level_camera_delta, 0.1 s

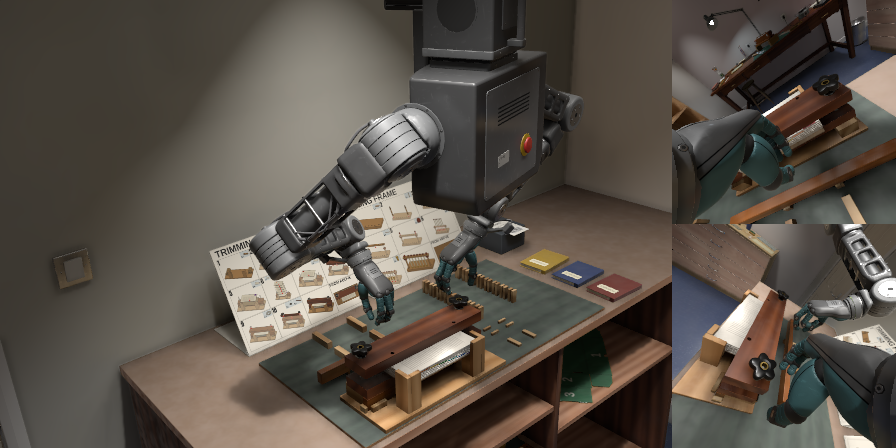R 261 881 1644, 1 100 1, -90 1 -43, 58, tips 15 10 124, 24 83 125, 7 83 125, -10 40 66. L 40 913 1556, 1 100 0, -67 1 74, 13, tips 16 -34 122, 23 -62 124, 6 -63 124, -10 -40 65. Base. Camera 1059, -2 39 92, 100 6 0

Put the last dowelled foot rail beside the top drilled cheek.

R501502515499470500499t500500500i500501500m500500500r500500500 L504532516500507500511t500507502i500496502m501496502r500500501 B500500500
